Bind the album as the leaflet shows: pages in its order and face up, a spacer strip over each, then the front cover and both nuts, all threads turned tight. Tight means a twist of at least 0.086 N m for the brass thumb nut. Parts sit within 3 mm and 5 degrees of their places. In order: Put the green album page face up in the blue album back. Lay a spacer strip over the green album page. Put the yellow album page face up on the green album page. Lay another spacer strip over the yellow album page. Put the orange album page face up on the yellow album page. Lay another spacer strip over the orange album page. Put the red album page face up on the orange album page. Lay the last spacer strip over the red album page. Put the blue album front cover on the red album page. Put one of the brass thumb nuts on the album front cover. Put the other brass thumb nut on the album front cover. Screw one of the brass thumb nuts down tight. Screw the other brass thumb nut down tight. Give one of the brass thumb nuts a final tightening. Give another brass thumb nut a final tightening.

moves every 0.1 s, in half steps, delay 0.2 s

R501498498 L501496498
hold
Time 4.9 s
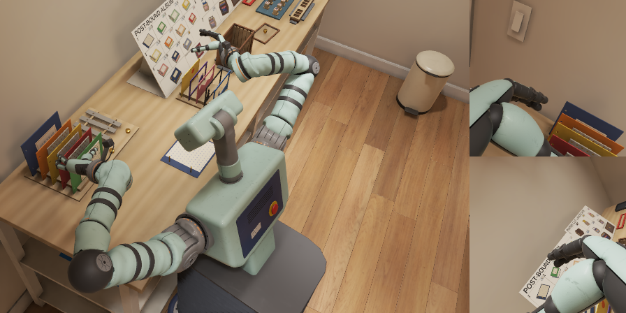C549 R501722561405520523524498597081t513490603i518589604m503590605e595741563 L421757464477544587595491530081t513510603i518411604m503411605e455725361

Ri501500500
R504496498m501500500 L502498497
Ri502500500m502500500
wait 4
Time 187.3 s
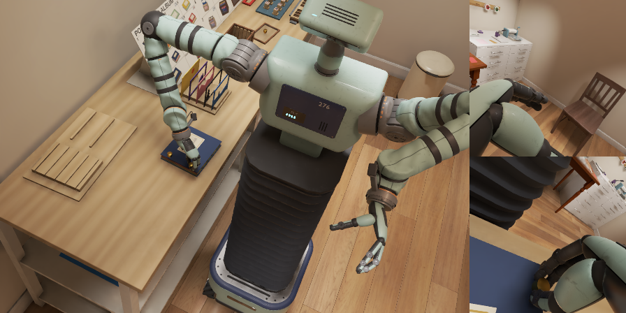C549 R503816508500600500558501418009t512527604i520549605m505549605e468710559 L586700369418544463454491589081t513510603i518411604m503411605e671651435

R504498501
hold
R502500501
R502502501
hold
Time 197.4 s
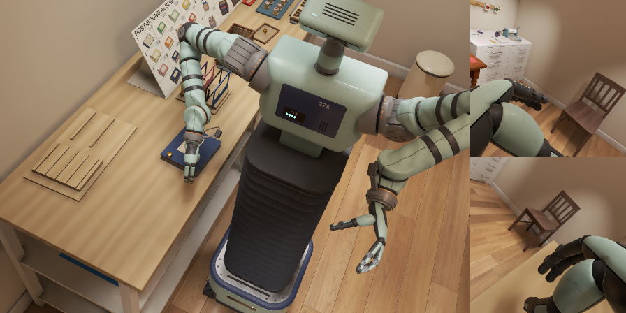C549 R503803486502596471478472407030t513518604i520560605m505560605e495734584 L586700369418544463454491589081t513510603i518411604m503411605e671651435

B496506471
B494507460
B493509450
B492511442
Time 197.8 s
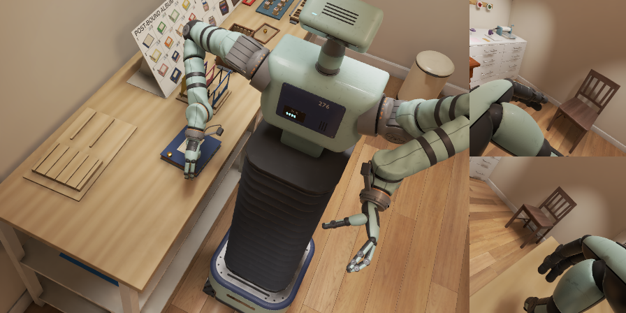C549 R504803491500596471473472408030t513518604i520560605m505560605e501734590 L580700370417544467459491591081t513510603i518411604m503411605e669651431

B491512435
B490512430
B490513426
B490514424
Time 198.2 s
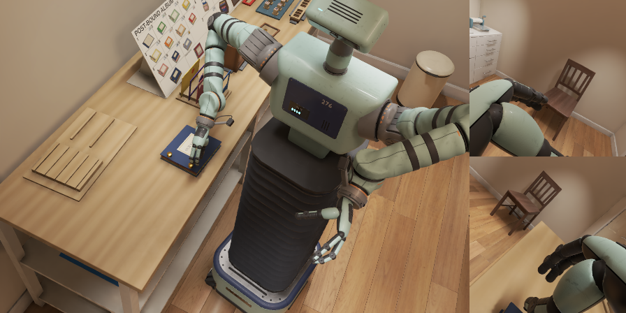C549 R509803507495596471457472414030t513518604i520560605m505560605e523734605 L563700375412544482476491597081t513510603i518411604m503411605e661651419

B490514424
B490514425
B490514429
B491512434
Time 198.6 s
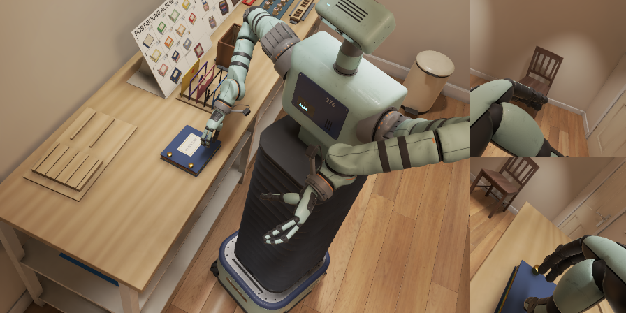C549 R519803527489596473439472426030t513518604i520560605m505560605e556734619 L541700386410544503499491600081t513510603i518411604m503411605e647651407

B492510440
B492509449
B494508458
B496506468
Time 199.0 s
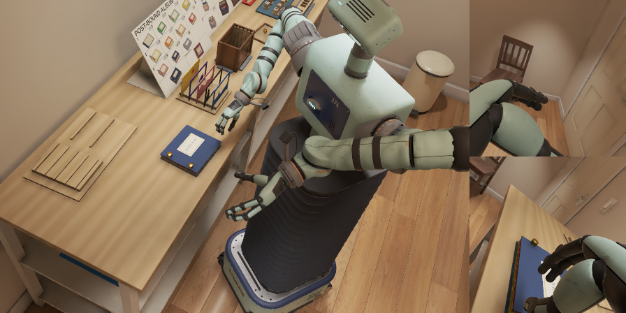C549 R534803544483596476424472442030t513518604i520560605m505560605e593734626 L524700401413544523521491597081t513510603i518411604m503411605e630651397

B497504479
B498502491
B500500494
B502498487
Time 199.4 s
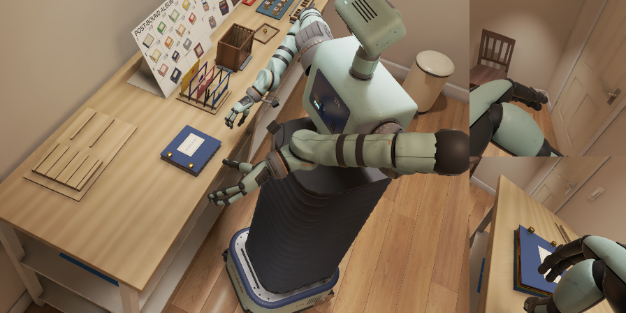C549 R541803549481596478419472448030t513518604i520560605m505560605e604734626 L518700408415544530529491595081t513510603i518411604m503411605e625651395

B504496476
B506495465
B507494454
B508493445
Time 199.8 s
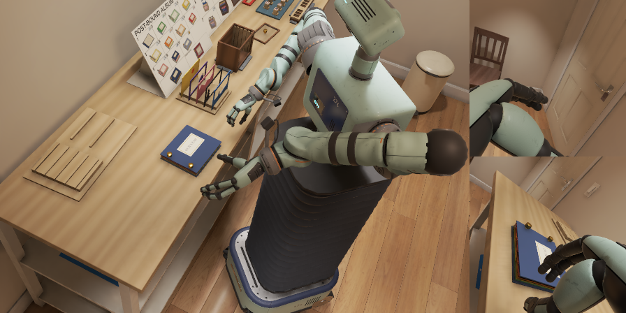C549 R542803553480596479417472452030t513518604i520560605m505560605e608734626 L514700412417544534533491594081t513510603i518411604m503411605e620651395

B509492438
B510491432
B511490428
B511489425
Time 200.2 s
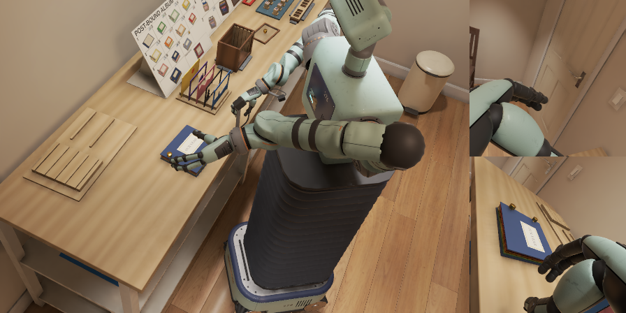C549 R548803568476596483409472469030t513518604i520560605m505560605e630734628 L493700436425544549551491586081t513510603i518411604m503411605e591651400

R499498502 B511489424
B511490424
B511490427
B510491431
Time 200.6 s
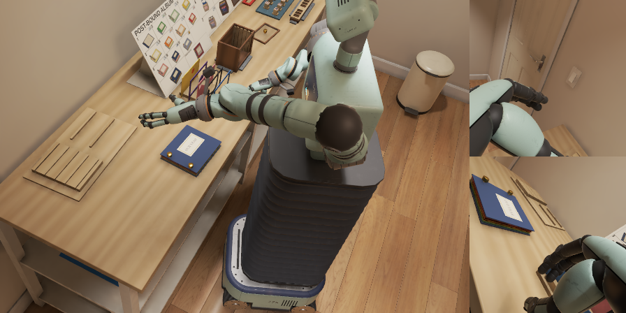C549 R559803585473596489404472490030t513518604i520560605m505560605e653734624 L475700469438544565569491572081t513510603i518411604m503411605e562651411

B509492438
B508492445
B507493453
B506495463
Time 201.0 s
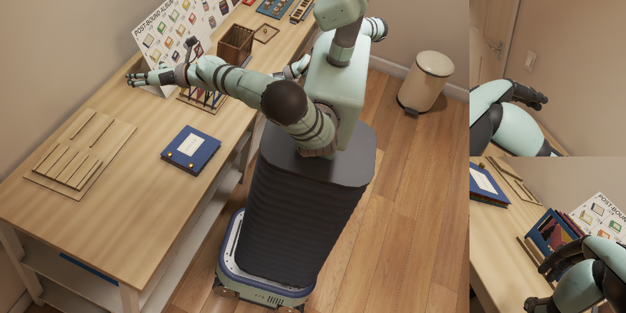C549 R571803596471596494404472508030t513518604i520560605m505560605e668734618 L467700497451544575581491558081t513510603i518411604m503411605e545651422

B504497474
B502498485
hold
hold
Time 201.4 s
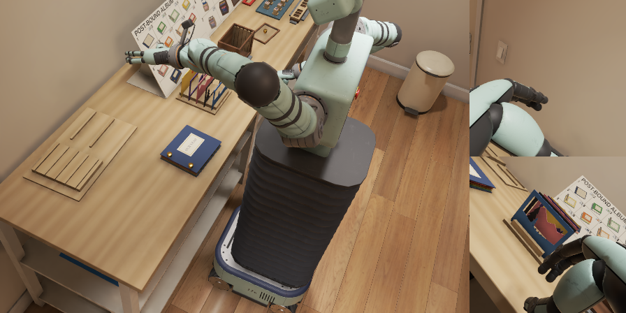C549 R580803603471596497406472520030t513518604i520560605m505560605e679734612 L465700518461544581588491547081t513510603i518411604m503411605e532651433

hold
hold
hold
hold
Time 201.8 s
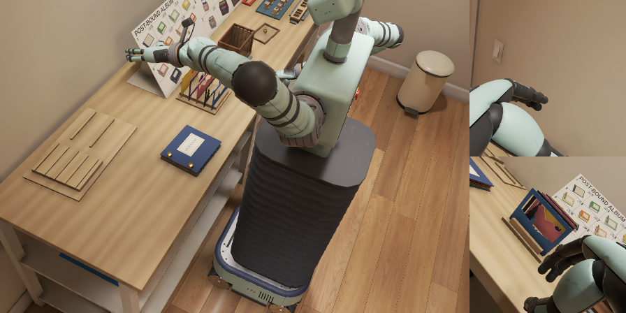C549 R580803602471596498406472520030t513518604i520560605m505560605e679734612 L465700517461544581588491547081t513510603i518411604m503411605e532651433

hold
Li501500500
Li502500500m501500500
Lm502500500
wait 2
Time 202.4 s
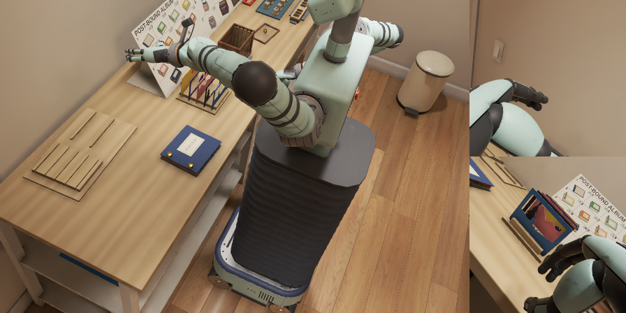C549 R580803602471596498406472520030t513518604i520560605m505560605e679734612 L465700517461544581588491547081t513510603i519411604m504411605e532651433

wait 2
R474504488498498499500m500499500 L518494471t500499500i500504501m500502500e506520456
R446510471497496498500t499504500i500496500m500496500 L532492439507494498500t500493501i500510501m500507500e514540415
R425504450495492496500 L517494415523480490500t500489501i500514501m500512500e516556407
R414496432495490494500m500496500 L496496404538464484500t500485501i500512500m500512500e513568414
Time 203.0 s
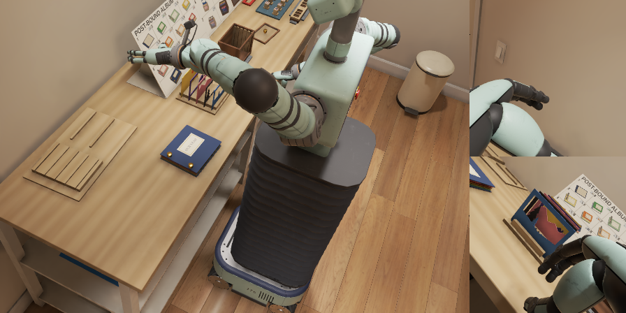C549 R574805600472596496406473519028t513519604i520560605m505559605e673739615 L468699511460543581587490549081t513508604i520415605m505413605e534655424

R410494423495488494500t500503500i500497500m500496500 L478498407547454481500t500487500i500511500m500512500
R411494422495486494500t500503500i500497500m500496500 L466500416551452479500t500488500i500511500m500512500
R412498420496484495500t500503500i500497500m500496500 L462498421553450477500t500488500i500511500m500512500
R416500418496484495500t500503500i500497500m500496500 L464498422553450477500t500489500i500506500m500512500
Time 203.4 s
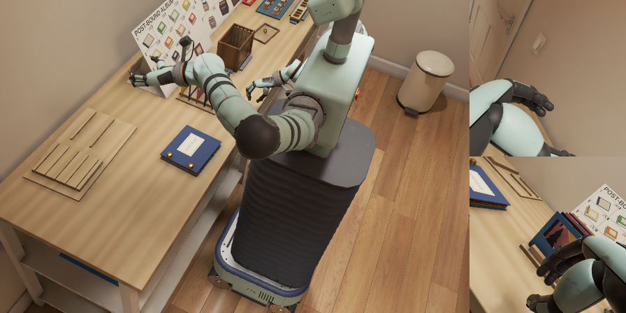C549 R557805586475597492404477513020t512522604i520556605m505555605e658753620 L465699493443526578569464562054t513494605i520429606m505426605e535667411

R418500417496486495500t500504500i500497500m501496500 L467502424554450476500t500496500i500505500m500505500
R419502418496486495500i500497500m501495500e387550466 L471510430552450475500t500497500i500503500m500505500
R418500420492486494500t500504500i500497500m500496500 L476520436552452472500m500501500
R420498424486486492500t500504500i500497500 L480532444553456470500t500490498i500505499m500506499
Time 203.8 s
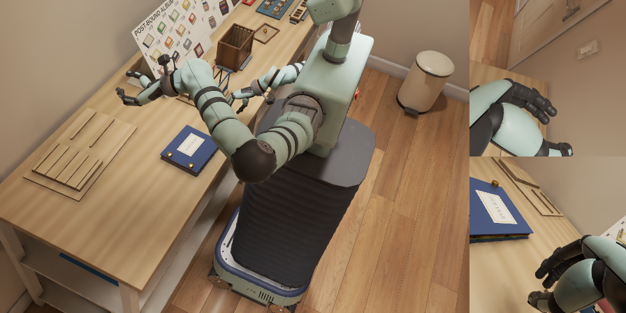C549 R536806565482597487402482501011t513527604i520552605m506549605e628772613 L455700474418510556530424558034t513484605i520438606m505438605e535679403

R419496428481488488500t500504500i500496500 L487544455554458466500t500499500i500501500m500501500
R421498435479492489500t500501500i500501500 L494554462552460465500t500499500
R438512450479494491500t500504499i499499500m500497499 L500568470552466462500
R458526466485496493500t500499500i500501500m501500500 L507580478552470459500t500501500
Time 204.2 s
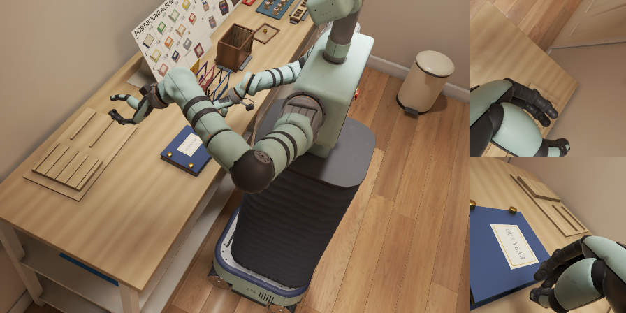C549 R519806550490596476401488494005t513530604i520548605m505547605e609776608 L451708464407514535497405530026t513480604i520441605m505441605e535682401

R481534485491498498500t500504499i500498500m500498499 L514592488553472457500e503524490
R498534499t501508498i500496499m500497499 L520600497553476457500
R503522502t501511496i499494498m499496498 L524604505550478458500
Rt500498501i500500501m500502501 L524604511547480458500e493540492
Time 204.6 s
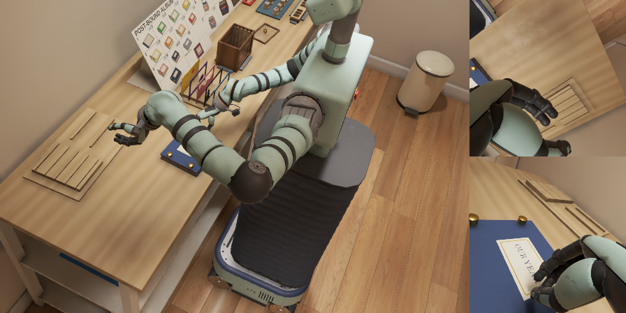C549 R511813543495594467401492492002t513532604i520548605m505545605e598776603 L452729459408533522464408487029t513481604i520440606m505440605e535688398

Rt500497501i500501501m500501501 L524602518542480459500e483576492
Rt500498501i500501500 L524600528538480461500
Rt500497501i500499500m500501500 L526592538532480462500
L526584545525480461500
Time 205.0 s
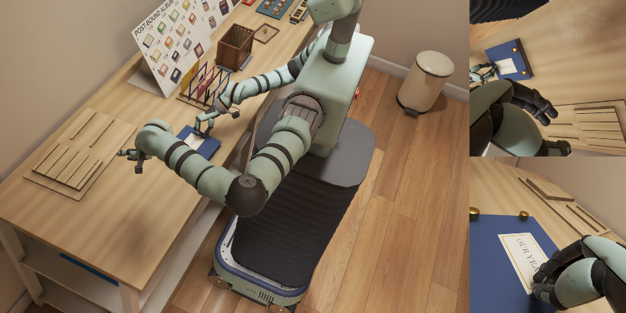C549 R511815543494594466401491492000t513534603i520547605m505545605e598776602 L457753462419554522443434451029t513481604i520440606m505440605e533699397

Ri500500501 L525576552519480462500
L526570558515480464500
L525564562510480464500
L523556565507480465500
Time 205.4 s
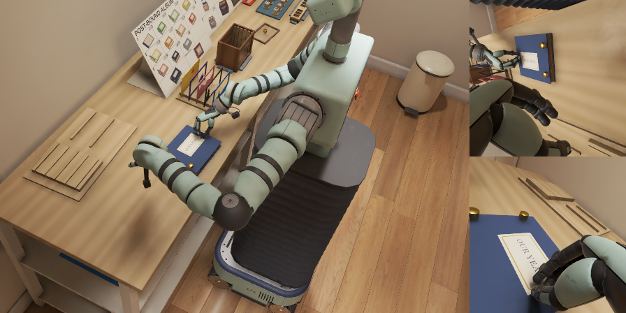C549 R511815543494594466401491492001t513532604i520547606m505546605e598776602 L463773472434572522437463431029t513481604i520440606m505440605e528718399

L522550567503482467500
L522544570499484469500
L520540573496484469500
L520538573494484468500
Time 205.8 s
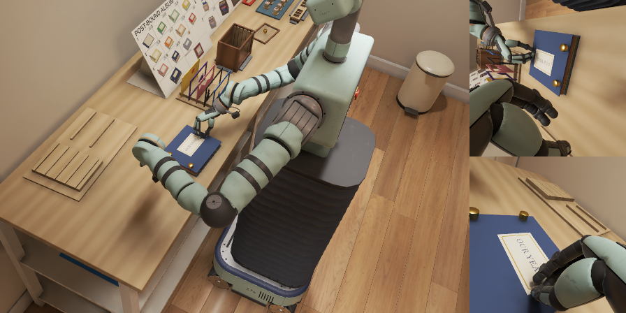C549 R511815543494594466401491493002t513532604i520547606m505546605e598776602 L468787487453587516441482421029t513481604i520440606m505440605e521732408

L521538574494486468500
L521538574495486471500
L520538573495484471500
L520538573495484471500
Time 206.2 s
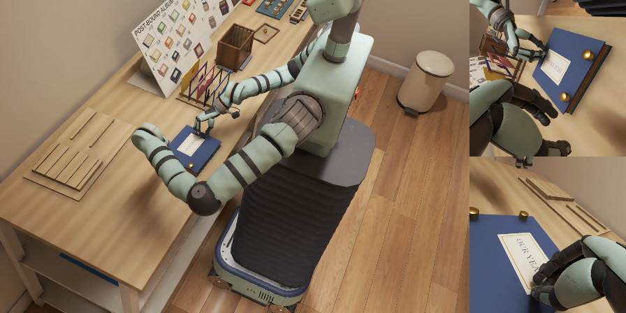C549 R511815543494594466401491493002t513532604i520547606m505546605e598776602 L474798505477597506448493415029t513481604i520440606m505440605e512743426

L519534567493486472500
L516528558495488476500
L510516533498494486500
L506502509500498497500
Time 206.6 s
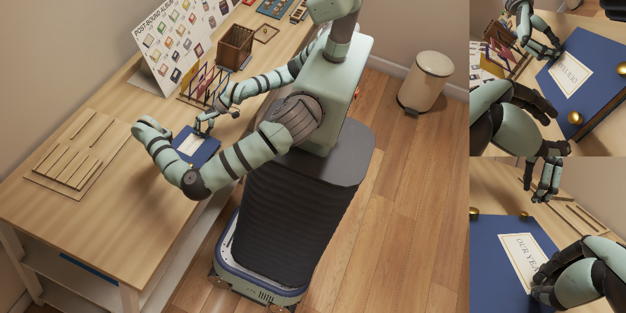C549 R511815543494594466401491493002t513532604i520547606m505546605e598776602 L478806518496600500456499410029t513481604i520440606m505440605e508748438

hold
hold
hold
hold
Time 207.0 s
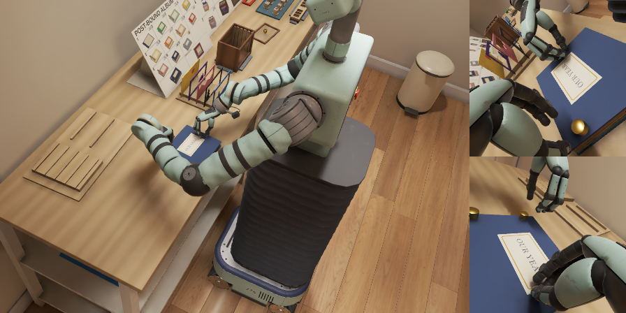C549 R511815543494594466401491492002t513532604i520547606m505546605e598776602 L479808521500600500458500409029t513481604i520440606m505440605e508750443

R502498504 L502496501
L502494501
R503496502
hold
hold
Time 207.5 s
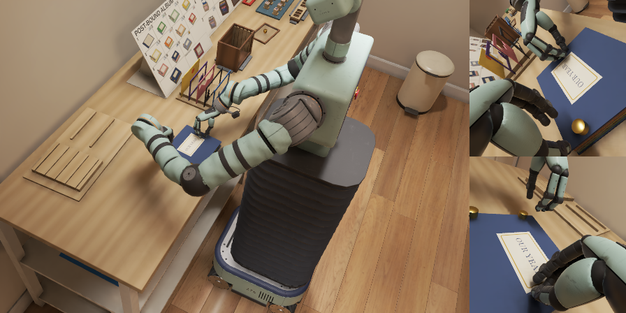C549 R511815544494594466401491492002t513532604i520547606m505546605e599776602 L479807521500600500458500409029t513481604i520440606m505440605e508750443

hold
R503500500
R503506500
R503510500
R503512500m500501501
